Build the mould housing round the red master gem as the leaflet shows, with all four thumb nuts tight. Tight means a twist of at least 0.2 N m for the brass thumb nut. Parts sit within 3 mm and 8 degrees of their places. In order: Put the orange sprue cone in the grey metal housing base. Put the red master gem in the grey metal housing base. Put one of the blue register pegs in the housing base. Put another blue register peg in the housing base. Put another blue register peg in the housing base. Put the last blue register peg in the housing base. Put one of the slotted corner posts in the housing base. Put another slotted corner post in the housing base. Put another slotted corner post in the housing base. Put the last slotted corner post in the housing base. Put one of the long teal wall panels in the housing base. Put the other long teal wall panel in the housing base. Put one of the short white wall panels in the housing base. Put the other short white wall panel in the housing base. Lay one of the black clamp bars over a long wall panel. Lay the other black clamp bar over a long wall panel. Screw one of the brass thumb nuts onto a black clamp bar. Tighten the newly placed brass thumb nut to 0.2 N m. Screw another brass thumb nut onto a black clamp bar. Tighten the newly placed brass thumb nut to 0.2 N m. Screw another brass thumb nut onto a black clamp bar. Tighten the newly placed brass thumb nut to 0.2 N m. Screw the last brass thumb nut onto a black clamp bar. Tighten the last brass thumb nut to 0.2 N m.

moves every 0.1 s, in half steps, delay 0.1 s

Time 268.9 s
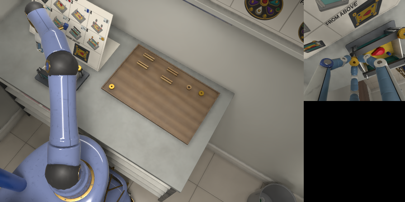C565 R411778438501600500500500400021t500482646i516509646m483510646e447694369

R504504501
R506510501498502502500
R504512501
R500514500
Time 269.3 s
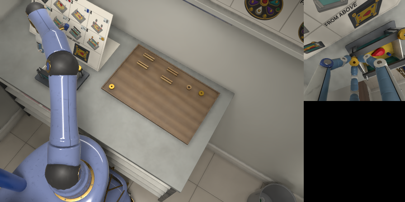C565 R411779438500600499499499400021t500482646i516509646m483510646e447695369

R500516500
R500520500500504500500i488493494
R500518500500524500500t500512494i486492492m511493494
R500504500500548500500t500510495i488492493m511493494
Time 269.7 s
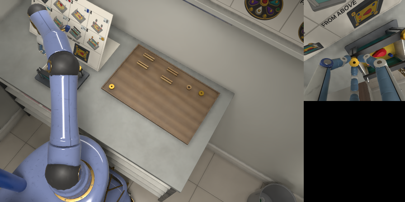C565 R411782438500600499498499400021t500482646i516509646m483510645e447696370

R502498500500576500500m512492494
R502498500498596500500t500510495i487491493m513491493
R500498498498606498500t500512494i484490491m516489491
R500498500500608498500t500514493i482488489m518488489
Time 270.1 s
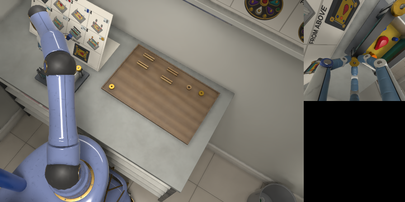C565 R411783438499600499447499415021t500482645i515509646m483510646e445695369

R500498500500608500500t500515493i481488488m520487488
R500498500500608500500
R500498500498608500500m518488489
R500498500498608500500t500514493
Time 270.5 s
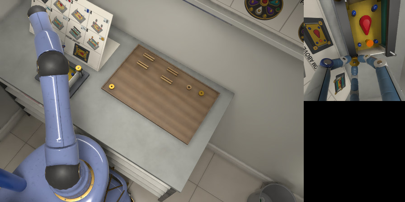C565 R411783438500600499404500472020t500483645i516509646m484510646e440693367

R500498500500608500500
R500498500500608500500i481490489m516488490e471494490
R500498500500608500500
R500498500500608498500
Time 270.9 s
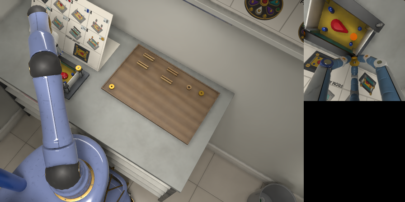C565 R411783438500600499414500552020t500482645i516508646m484510646e434692366

R500498502500606498500
R500498502500608500500
R502498502500608500500
R502498502500608500500
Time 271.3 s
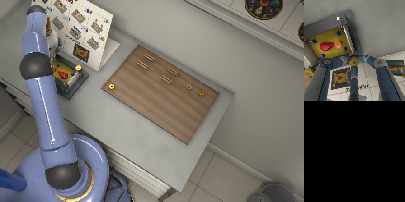C565 R411783438500600499490501600020t500482646i515508646m483509646e429692364

R502498502500608500500
R502498502500608500500
R502498502500606500500
R502498500500606498500
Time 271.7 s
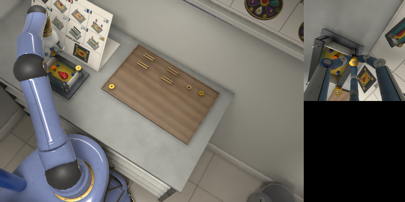C565 R411783438500600499567501574020t500482646i515508646m483509646e424693363

R502498500498608498500
R502498500500608500500i483490490m518491490
R502498500500608500500
R502498500500606500500
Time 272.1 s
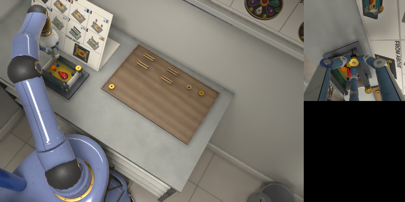C565 R411783438500600499600500501020t500482646i515508646m483509646e420694362

R502498500500608498500
R502498500500600498500
R502498502500562500500
Rt500514493m517489490
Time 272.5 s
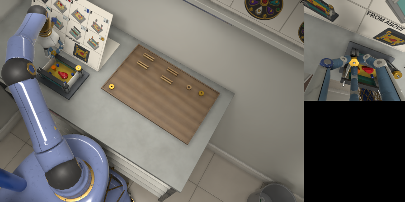C565 R411783438500600499570500429020t500482646i515508646m483510646e415695361

Ri484490491
R502498500500500500500t500513494
Ri485490491
Rt500510496i488492494m514492493
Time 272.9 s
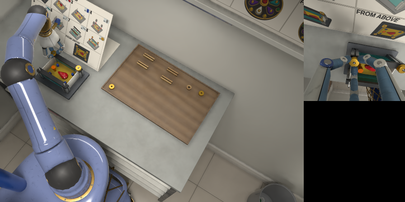C565 R411783438500600499563500422020t500482645i514509646m483509646e415696361

Rt500503499i496497498m505497498
Rt500499500i501500500m499500500
R500498500500492500500i501501500m499501500
R500498498500484500500t500498500i502501500m499501500
R500496498500470500500t500498499m499501499
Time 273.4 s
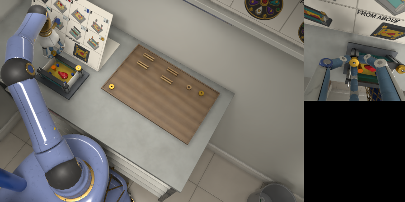C565 R411783438500600500565500424025t500480646i516510646m480511647e415695361

R501494496500452500500t500494500i506503500m496503500
R500496498500428500500i506503500
R500498498500410500500t500496501m498502500
R500500500500400500500i503501500e512496504
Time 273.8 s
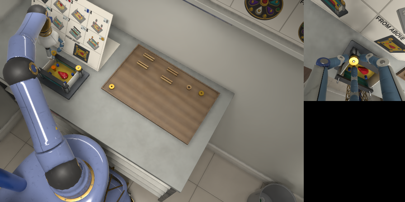C565 R411782438500600499592500460035t500475646i521513646m477513647e417694361

R500500500500400500500t500499500
R498500500500400500500t500499500
R500498500500400500500m499500500
R500498500500398500500
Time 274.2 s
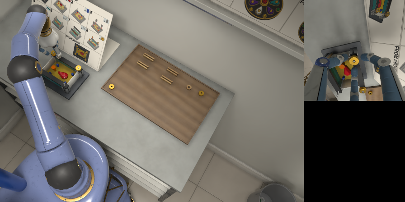C565 R411782438500600499597500526037t500474646i523513646m477513646e421693362

R500498500500398502500
R502500498500398502500
R500500498500400500500
R500500500500400500500
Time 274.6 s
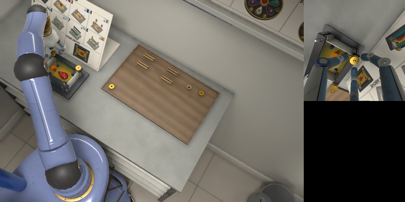C565 R411782438500600499541501591038t500473646i523513646m476513646e426692363

R500500502500398500500
R500500500500398500500
R500498498500400502500
R500498500500400502500
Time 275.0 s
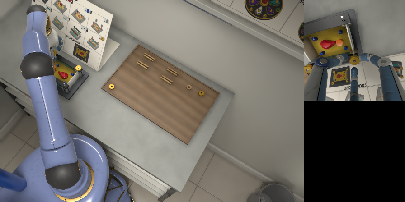C565 R411782438500600499465501594038t500473646i523513646m476513646e430692365

R502500500500400500500
R500500500500400500500
R498500500500398500500
R500500500502398500500
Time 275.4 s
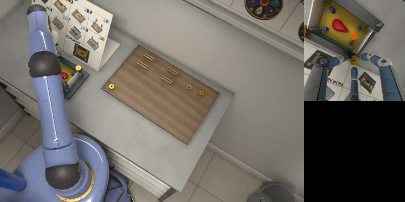C565 R411782438500600499410501543038t500473646i523513646m476513646e435692366

R502500498500398502500
R500498498500400502500
R500498500502400500500
R500500500502400500500
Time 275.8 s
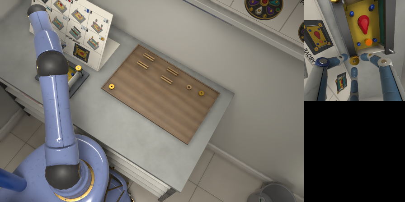C565 R411782438500600499406499467038t500473646i523513646m476513646e440693367

R500500500500400500500
R500500500500400500500
R500500500502406500500
R500498498502442500500
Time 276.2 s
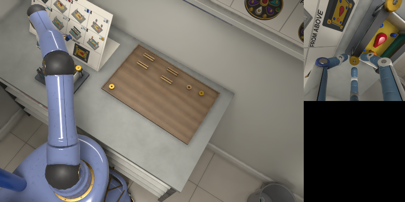C565 R411782438500600499455499411038t500473646i523513646m476513646e444695369

R500498498500480500500
R500500500
hold
hold
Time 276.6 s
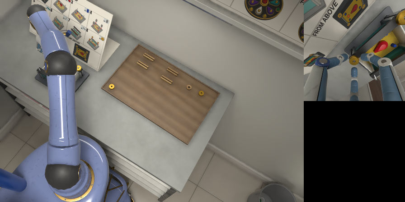C565 R411782438500600499472499404038t500473646i523513646m476513646e446695369

hold
R500502500t500504500i496498500m504498500
R500504500
R500506500500502500500t500505500i496498500m504498500
R498506500500506500500t500505500i496498500m504498500
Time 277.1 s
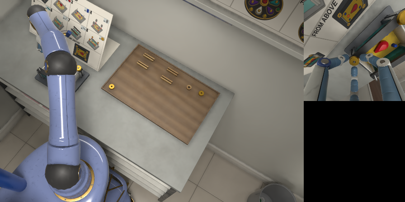C565 R411783438500600499471499404031t500477646i520512646m479512646e446695369

R498502500500518500500t500504500i496498500m504498500
R500500500500536500500t500501500i499500500m501500500
R500500500500566500500t500506497i492495496m507496496
R500500500500592500500t500511494i485491491m514492492
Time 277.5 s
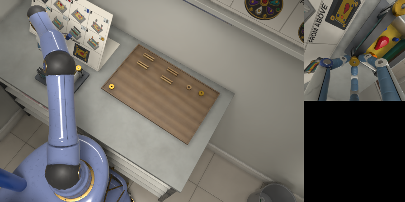C565 R411784438500600499451499413025t500480647i518510647m482511646e445695369

R500498500498604500500t500516492i479489488m519488489
R500496500498606500500t500519491i476487485m522486486
R500498500500606500500t500522488i472485481m526484482
R500498500500606500500
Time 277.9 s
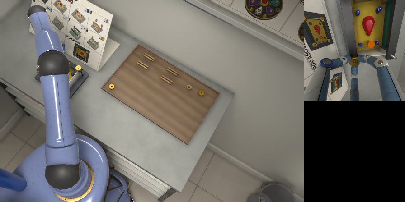C565 R411784438500600499404500474020t500482645i516509645m485509645e441694368

R500496500500604500500t500520489i473486482m524485484
R500496500500606500500i474486483m524486484
R500496500500606500500e471494492
R500496500498606500500t500519490i475486484m523486485
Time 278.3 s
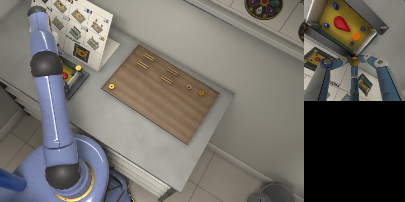C565 R411784438500600499414500551020t500482645i516509645m485509645e436693366

R500496500498606500500
R500498500500606500500
R500498500500606498500i476487484m522487486
R500496500500606498500
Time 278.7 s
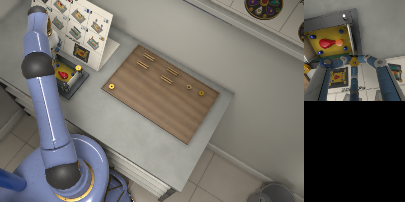C565 R411784438500600499479501598020t500482645i516509645m485509645e431692365

R500496500500606500500t500518490i477488485
R500498500500606500500m521488486
R500498500500606500500
R500496500500606500500
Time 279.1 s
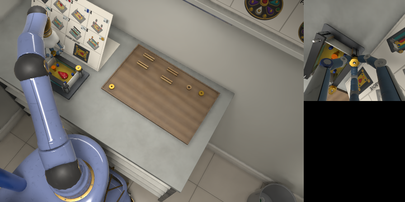C565 R411784438500600499548501588020t500482645i516509645m484509645e426693364

R500496500500606500500
R500498500500606500500
R502496500500606498500i477486485m523487486
R500496500500606498500
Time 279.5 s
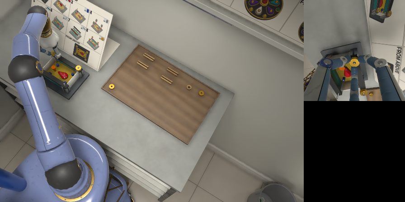C565 R411784438499600499597501525020t500482645i515509645m484509645e421693363

R500498500500606500500
R502498500500604500500
R500496500500606500500
R500496500500606500500
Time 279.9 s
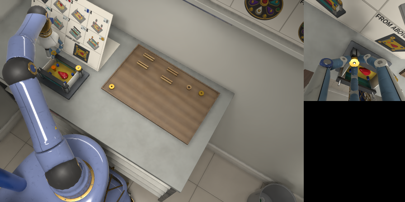C565 R411784438500600499579500439020t500482645i515509645m484509645e416695362

R502498500500604500500
R500498500500598498500e475514494
R500496500500560498500
R500496500500520500500
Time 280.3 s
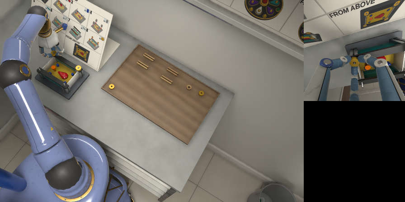C565 R411784438500600499522499403020t500482645i516509645m484509645e412697361

hold
R500496500500500500500
Rt500515492i480488487m519488488
Rt500510496i486492493m513492493
Rt500503499i495497498m505497498
R500498500500498500500t500499500i501500500m500501500
R502496498500494500500i501500500m499501500
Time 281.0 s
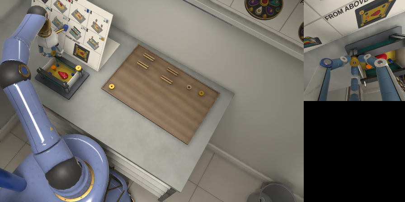C565 R411784438500600499513499401021t500482646i516510646m484510646e411698360

R502496498500486500500t500499499i501500499m499501499
R500494498500472500500t500498499i501501499m499501499
R500494498500454500500t500495500i504503500m496502500
R500496498500426500500t500494501i505503501m495502501
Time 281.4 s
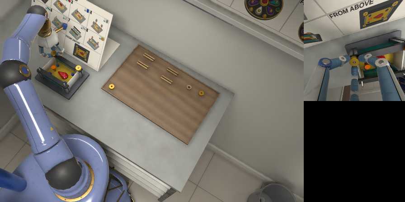C565 R411783438500600499525499403025t500479645i518510646m482511645e412697360

R500498500500404500500
R500498500500394500500
R500498500500392502500
R500498500500392502500
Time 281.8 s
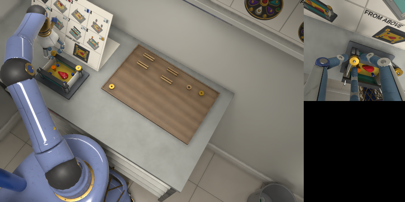C565 R411782438500600499573499432035t500474646i522513646m478513646e416695361

R500500500500392500500
R500500498500394500500
R500500500500392502500
R500498500500392502500
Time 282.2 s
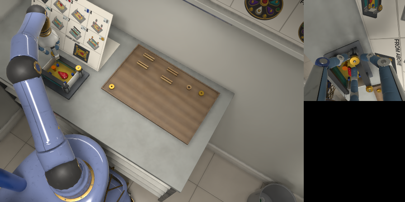C565 R411782438500600499598500519036t500474646i523513647m478513646e421693362

R500498500500392500500
R500500498500394500500
R502500500500392502500
R500500500500392502500e518498505
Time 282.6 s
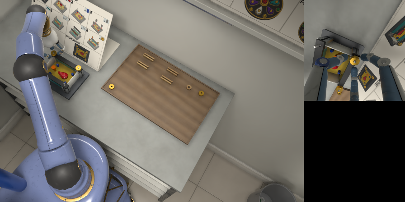C565 R411782438500600499553501585036t500474646i523513647m477513646e426692363

R500500500502392500500
R500500500502392500500
R500498500500392500500
R500498500500394500500
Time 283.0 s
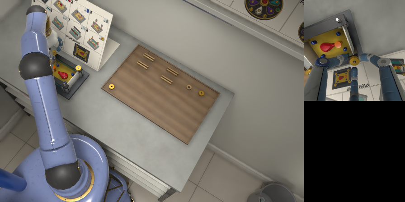C565 R411783438500600500483500598036t500474646i523513647m477513646e430691364

R500500500500392500500
R500500498500392500500
R500500500500392500500
R500500500500394500500
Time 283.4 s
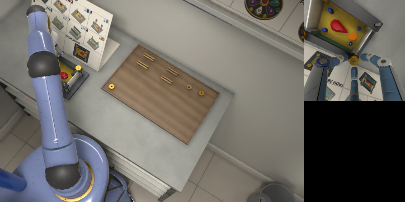C565 R411782438500600499416500554036t500474646i523513647m477513646e435692366

R500498500500392500500
R500498500500392500500
R500500498500392502500
R500500498500394502500
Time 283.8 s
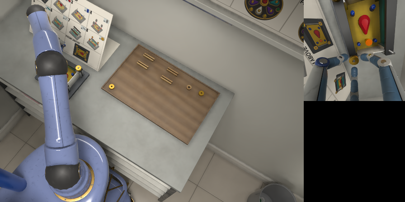C565 R411782438500600499407500464036t500474646i523513647m477513646e440693367

R502500500502392500500
R500500500502392500500
R500498500500392500500
R500498500500392500500
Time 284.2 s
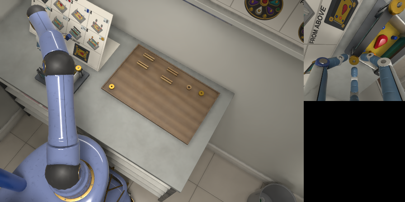C565 R411782438500600499454499411036t500474646i523513647m477513646e445695369

R500500500502400502500
R500500498500440502500
R500500498500480500500
R500500500
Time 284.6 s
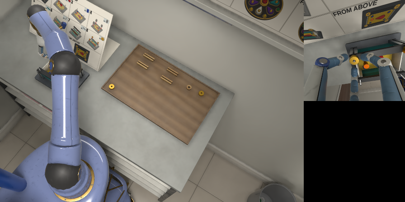C565 R411782438500600499530499404036t500474646i523513647m477513646e449697370

hold
hold
hold
R500502500t500504500i496498500m503498500
R500504500
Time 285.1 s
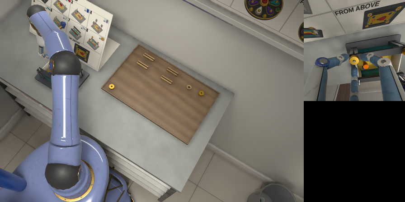C565 R411782438500600499531499405036t500474646i523513647m477513646e449697370

R500506502500502500500t500504500i496497500m504498500
R500506500500506500500t500504500i496497500m504498500
R500502500500518500500t500504500m504498500
R500500500500536500500t500502499i496498498m503498499
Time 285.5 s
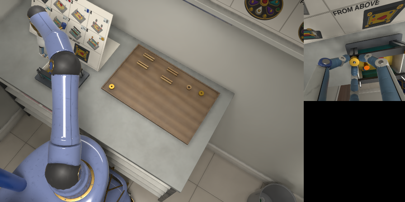C565 R411784438500600499527499404025t500479646i518510647m482511646e448698370

R500500500500564500500t500510495i486492492m513493493
R500500500500590500500t500513494i480490489m517490490
R500498500500600500500t500514493i480490488m518489489
R500496500498604500500t500517492i476488486m521487487
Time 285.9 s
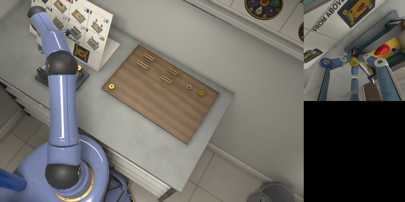C565 R411784438500600499473499404021t500481645i516508646m485510645e446696370

R500498500498602500500t500519490i474487483m523485484
R500498500500602500500t500521489i472486481m526484482
R500496500500602498500t500520489m525484482
R500496500498602498500m524484483
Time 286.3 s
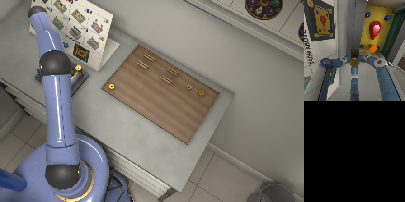C565 R411784438500600500413499452020t500482645i516508645m485509645e442694368

R500498500498602500500t500519489i473487482m524485483
R500498500500602500500
R500496500500602500500t500519490i474487483m523485484
R500496500500604500500e473494490
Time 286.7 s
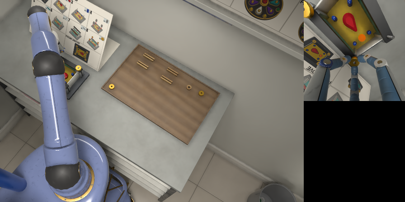C565 R411784438500600499404500527020t500482645i516508645m485509645e437693367

R500498500500602500500i473487482m524485483
R500496500500602500500
R500496500498604500500
R500498500498602500500
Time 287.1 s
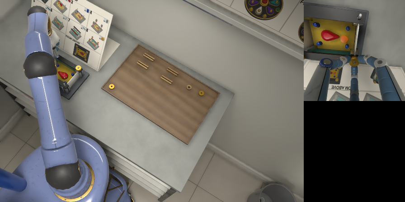C565 R411784438500600499452500588020t500482645i516508645m485509645e432692365

R500498500500602500500i474487483m524485484
R500496498500604498500
R500496500500602498500
R500498500500602500500
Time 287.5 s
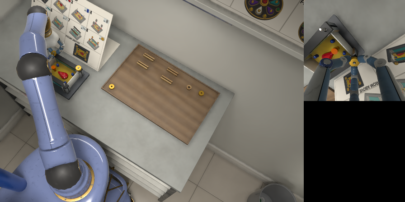C565 R411784438500600499528501596020t500482645i515509645m484509645e427692364

R500498498500602500500i475487484m524486484
R500496498500602500500t500518490
R500496500500602500500i476487484
R500498500500604500500
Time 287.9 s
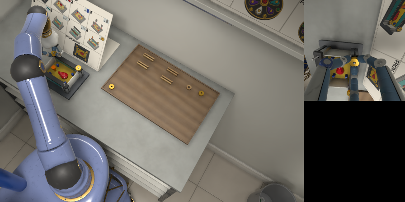C565 R411784438500600499583501556020t500482645i515509645m484509645e423693363

R500498498500602500500
R500498498500602500500
R500498500500604498500
R500496500498604498500
